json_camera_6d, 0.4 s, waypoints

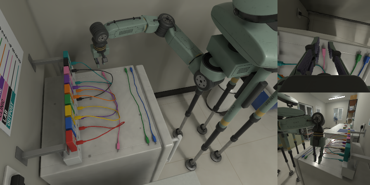R -217 -170 1083, -16 41 90, 90 -31 30, 22. Base. Camera 821, 5 -62 -78
{"arm": {"position": [-0.217, -0.170, 1.083], "rotation": [-0.403, -0.856, 0.324, 0.902, -0.311, 0.301], "gripper": 0.022}, "base": [0.000, 0.000, 0.000]}

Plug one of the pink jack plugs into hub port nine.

{"arm": {"position": [-0.214, -0.150, 1.096], "rotation": [-0.404, -0.856, 0.324, 0.901, -0.312, 0.301], "gripper": 0.022}, "base": [0.000, 0.000, 0.000]}
